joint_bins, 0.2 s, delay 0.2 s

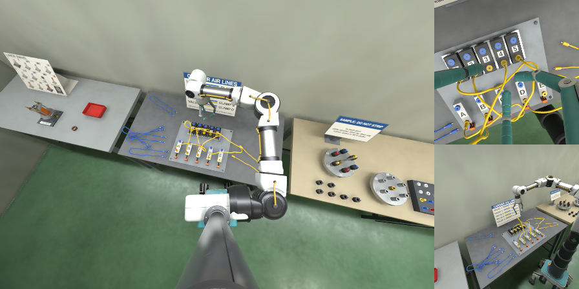R joints 103 8 -102 82 108 -91 -136, 576 41 278, -11 -12 -99, -88 -45 16, 45, tips 0 -47 200, 17 10 199, -17 10 199. Torso joints 502. Base. Head -2 69. Camera 35 -3 1141, 36 -1 -93, -4 -100 0

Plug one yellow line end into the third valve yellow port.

130 156 123 158 119 136 126 65 128 128 128 128 128 128 128 128 128 128 128 128 128 128 128
